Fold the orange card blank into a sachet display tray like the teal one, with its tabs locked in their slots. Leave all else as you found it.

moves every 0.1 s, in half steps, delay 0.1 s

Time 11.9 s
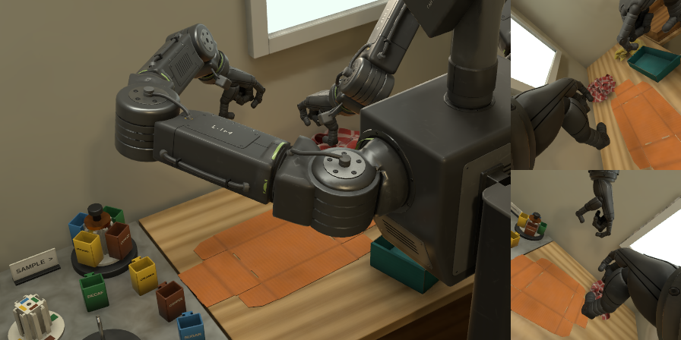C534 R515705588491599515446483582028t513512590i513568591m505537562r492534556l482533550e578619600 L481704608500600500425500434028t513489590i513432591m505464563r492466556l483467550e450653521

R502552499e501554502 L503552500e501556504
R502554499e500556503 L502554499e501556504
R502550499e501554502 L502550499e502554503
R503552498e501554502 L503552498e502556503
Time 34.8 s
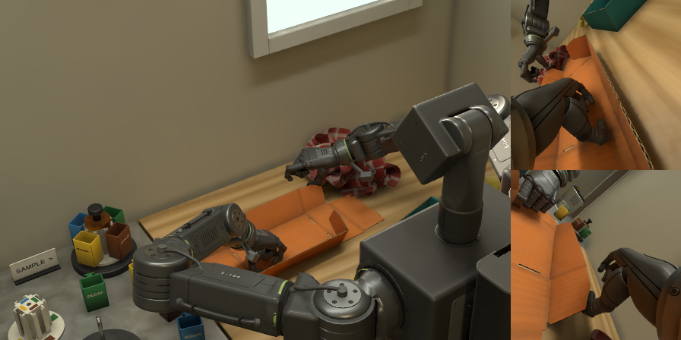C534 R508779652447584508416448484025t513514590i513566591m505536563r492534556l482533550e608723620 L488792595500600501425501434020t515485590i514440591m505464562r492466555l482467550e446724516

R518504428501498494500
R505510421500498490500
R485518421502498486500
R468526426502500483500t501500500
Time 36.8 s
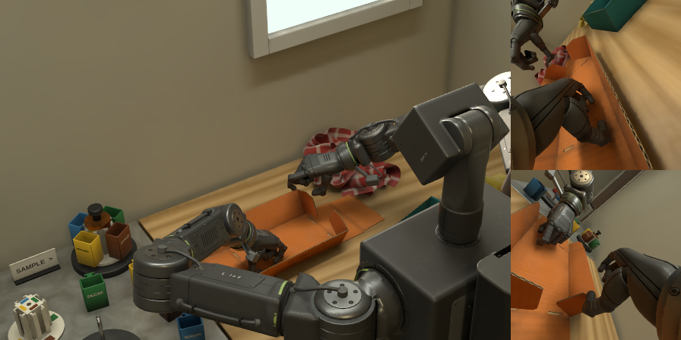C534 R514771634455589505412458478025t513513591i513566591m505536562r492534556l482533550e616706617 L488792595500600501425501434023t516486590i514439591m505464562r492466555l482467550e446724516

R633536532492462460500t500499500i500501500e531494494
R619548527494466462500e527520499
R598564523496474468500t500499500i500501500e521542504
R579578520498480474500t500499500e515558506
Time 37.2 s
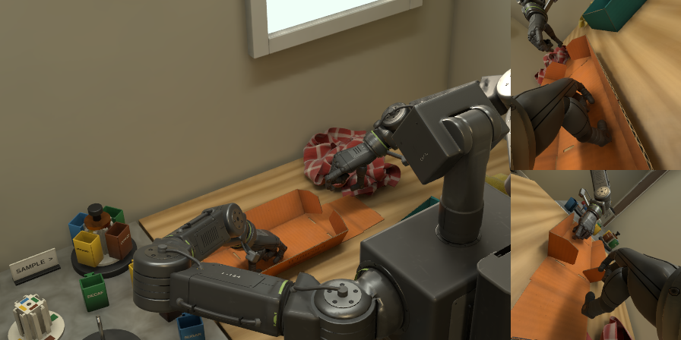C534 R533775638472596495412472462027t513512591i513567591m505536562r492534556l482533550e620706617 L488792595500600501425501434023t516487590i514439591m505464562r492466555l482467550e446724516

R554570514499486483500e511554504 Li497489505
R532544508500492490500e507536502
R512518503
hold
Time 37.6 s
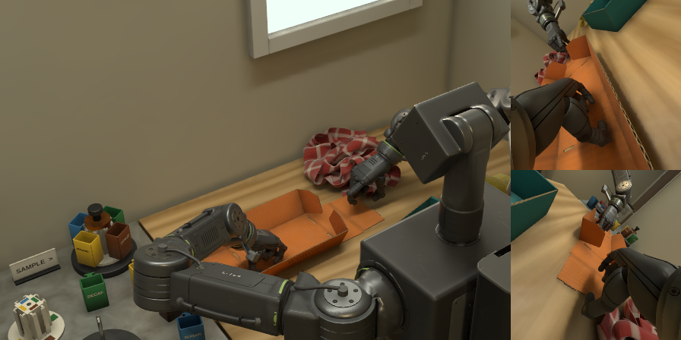C534 R545787641484598492413482454028t513511591i513567591m505536562r492534556l482533550e623715617 L488792595500600501425501434023t516487590i514439591m505464562r492466555l482467550e446723516

hold
R497504500
R496518501
R496532501e495530504
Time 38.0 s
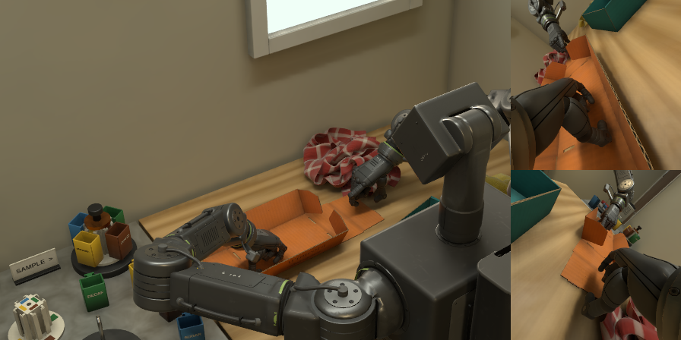C534 R545788641484598492413482454028t513511591i513567591m505536562r492534556l482533550e622715618 L488792595500600501425501434023t516487590i514439591m505464562r492466555l482467550e446723516

R492530499
R488520494 Li498490506
R483510491
R479510486
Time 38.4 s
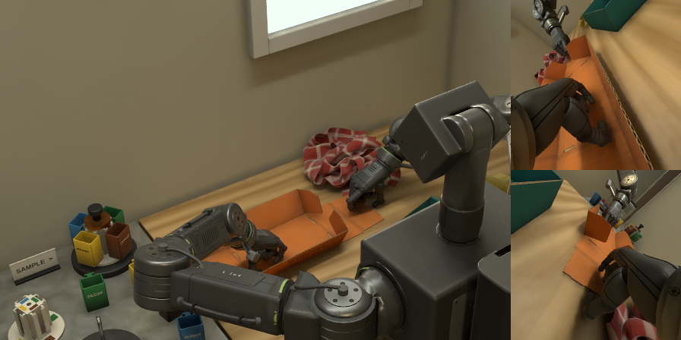C534 R544791640485599492413483454028t513511591i513567591m505536562r492534556l482533550e621718618 L488792595500600501425501434023t516487590i514440591m505464562r492466555l482467550e446723516

R481508489
R488508491
R491506495
R494502495
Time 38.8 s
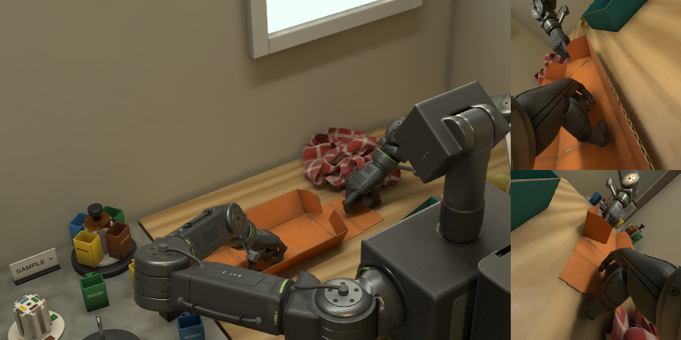C534 R542791639485599493413483454029t513510591i513567591m505536562r492534556l482533550e620718618 L488792595500600501425501434023t516488590i514440591m505464562r492466555l482467550e446723516

R492496496t500501499 Lt502503500i497488505
R491486495t500502499
R490476493
R484466489
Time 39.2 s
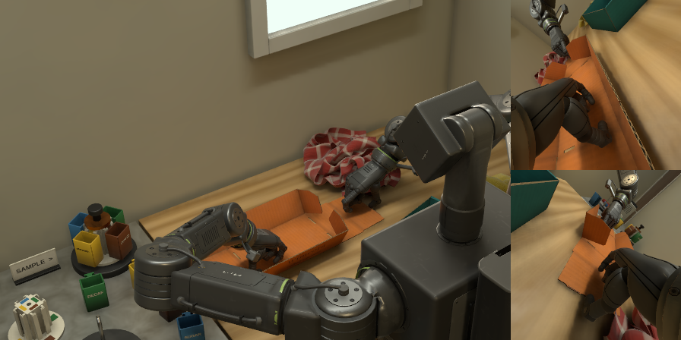C534 R541789639485599492413483454031t512508591i513567591m505536562r492534556l482533550e621717618 L488792595500600501425501434023t516488590i514440591m505464562r492466555l482467550e446723516

R478462484t501504498
R474464482t501505498 Li497487505
R477468483t501506498
R486476488497498502500t501507497
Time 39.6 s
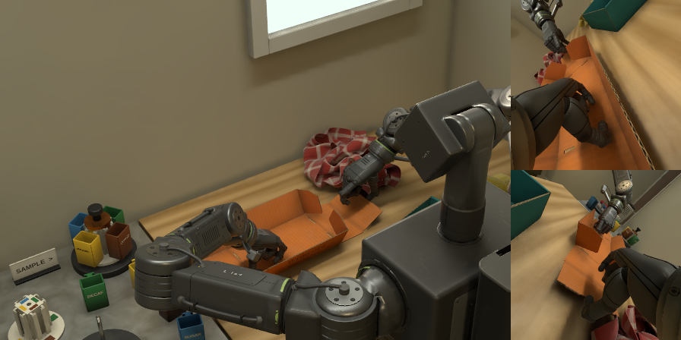C534 R540783638485599493413483454032t512508591i513567591m505536562r492534556l482533550e621714618 L489792595500600501425500434023t516488590i514440591m505464562r492466555l482467550e446723516

R508490504496498505500 Li497486505
R529508518495500506500t501506498
R533536523t501502499
R526556518t500498501
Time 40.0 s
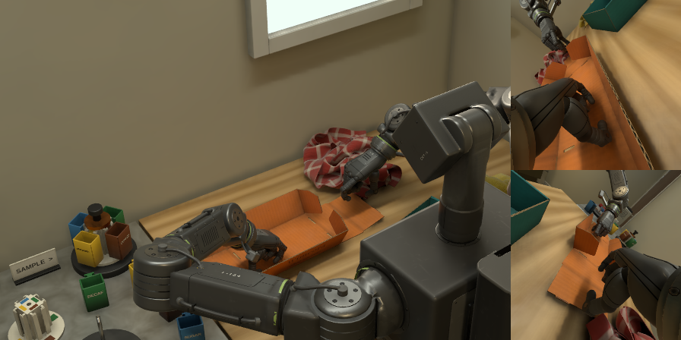C534 R541781639482598491414480454024t513515589i513567591m505536562r492534556l482533550e622714617 L488792595500600501425501434023t516487590i514439591m505464562r492466555l482467550e446723516

R513560510t500496501
R502546503
R490526493
R479510486
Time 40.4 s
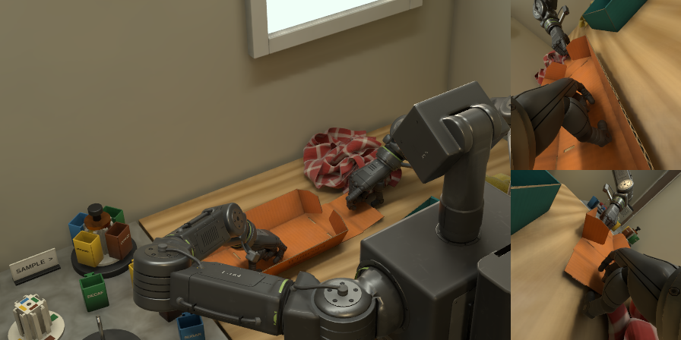C534 R544790640481598490414479454027t513512590i513567591m505536562r492534556l482533550e622720618 L488792595500600501425501434023t516487590i514439591m505464562r492466555l482467550e446723516

R473496481498500501500
R471486482498500504500t500499500
R472468484
R477450487498500504500
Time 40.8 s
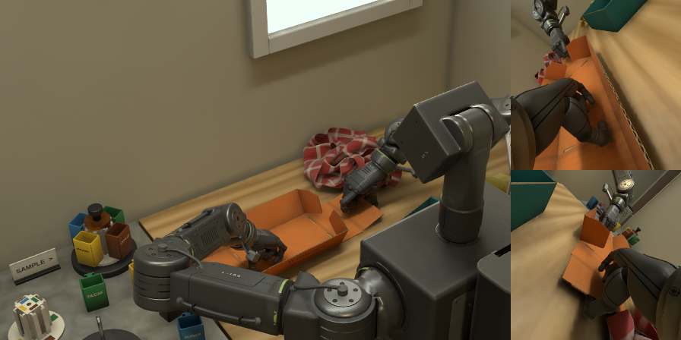C534 R539788637480597490414478454028t513511590i513567591m505536562r492534556l482533550e621719618 L488792595500600501425501434023t516487590i514439591m505464562r492466555l482467550e446723516

R475436484498500504500
R471430482
R462430476
R455434471
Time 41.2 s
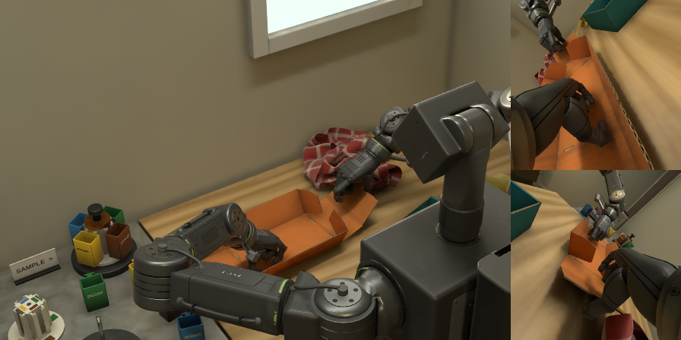C534 R534777634478597489414476455028t513511590i513567591m505536562r492534556l482533550e621713618 L488792595500600501425501434023t516487590i514439591m505464562r492466555l482467550e446723516

R446440466
R441448460e464460500
R433460456
R429470454
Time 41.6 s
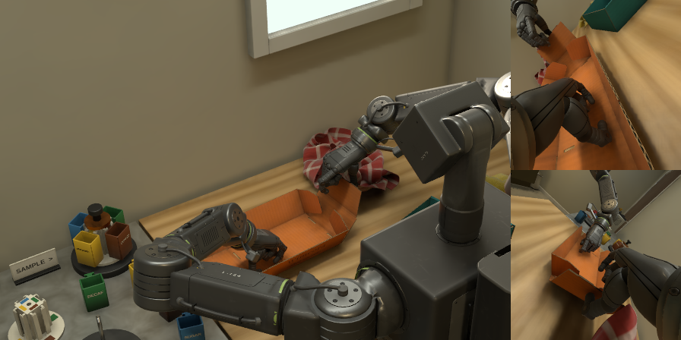C534 R526768629478597489414476455028t513511590i513567591m505536562r492534556l482533550e618709618 L488792595500600501425501434023t516487590i514439591m505464562r492466555l482467550e446723516

R435480459
R450484468
R471480482500500500500 Li497486505
R491472495502500496500t500501500i500499500
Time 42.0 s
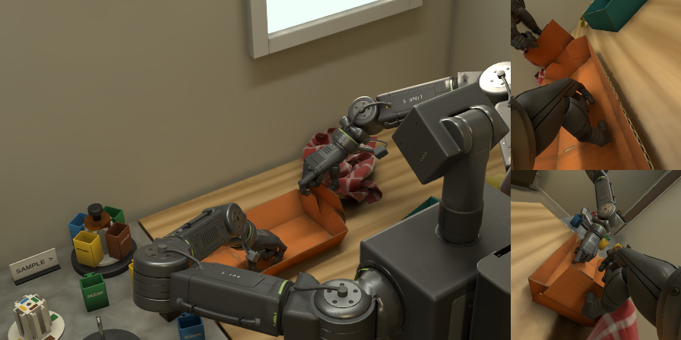C534 R516764622479597489414476454028t513511590i513567591m505536562r492534556l482533550e610704618 L488792595500600501425501434023t516487590i514439591m505464562r492466555l482467550e446723516

R506460505505500491500 L499520496
R510458510508504484500t499500500i500498500 L499504496500500497500
R494500502510516480500t500503500i500498500 L498460497507500492500e490488477
R474556492510528477500t501508499i501493499m500500498r500500498l500500498e450476493 L498412497513500485500i498487504e485478461
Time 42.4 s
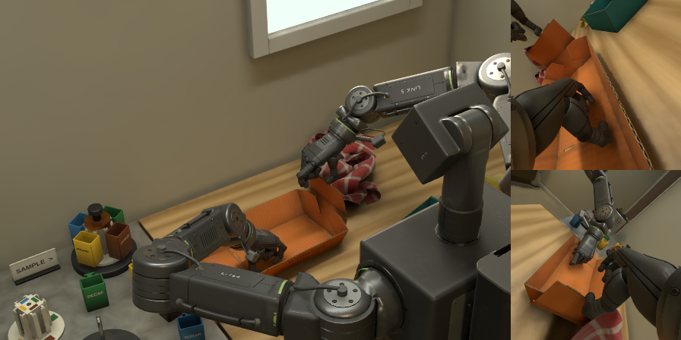C534 R516759623485599492412483455027t513512590i513566591m505536562r492534556l482533550e609699616 L488791595501600501425502434026t517489590i513437593m505464562r492466555l482467550e446724515

R459606483510538477500t501514497i502488496m500500497r500500497l501500498e421492495 L498384497520500480500t498496500i500498500e482480451
R456630479509542478500t500499500i500499500m500500501r500500501l501500500 L498388491523500475500t496498500i501499500e480492445
R464628482506534485500t500498501i499501502m500500502r500500501 L500426480525496473500t497492499i502508499m500500499r500500499l500500499
R476614488504522492500t500495501i499502502 L500462467524492472500t498498500i501504496m500500501r499500500l500501500
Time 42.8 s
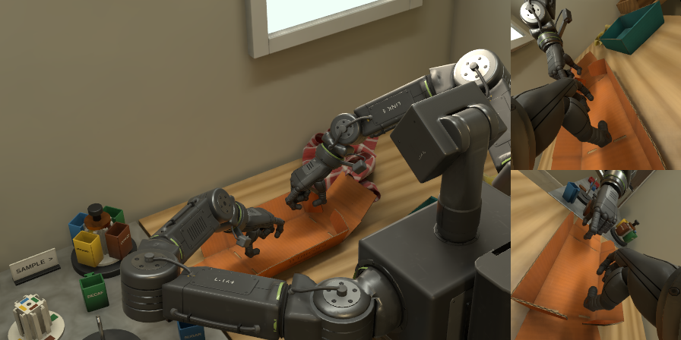C534 R509778621499600499403498477018t513517590i514560591m505536562r492533555l483533549e593696615 L488773594515598515427521435027t514486590i513429596m505464562r492466555l482467550e443721505

R491592495t501503500i501494499m500500499r500501499l500500499 L504486446525488473500
R498572497t501500500i500499500m500501500r500501500l500500501 L507496427525484473500t499502500i500501497m500500501
R500554497t500501500i499502500m500500501r500500501l500500501 L510500404526480475500i500503499
R502540499m500500501 L509502397525478476500t499500500m500500499l500499499
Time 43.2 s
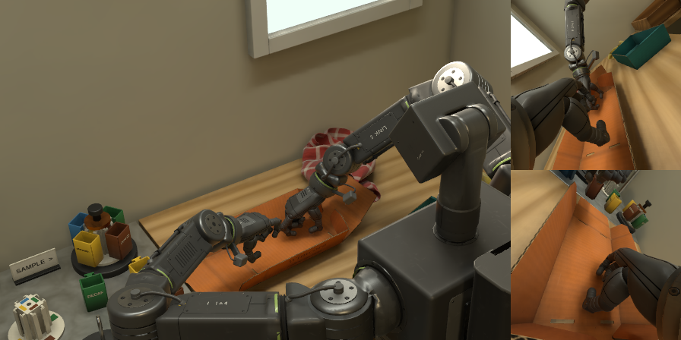C534 R508791620500600500402500481016t514518590i514558591m505537562r492534555l482533550e588701615 L489771586527592529436539434025t513485590i513433591m505464563r491466555l482468550e440726493

R503528498 L509502423518482484500t500501500l500499500
Ri500503502 L504504462
R502526499i499503503
Rt500498503
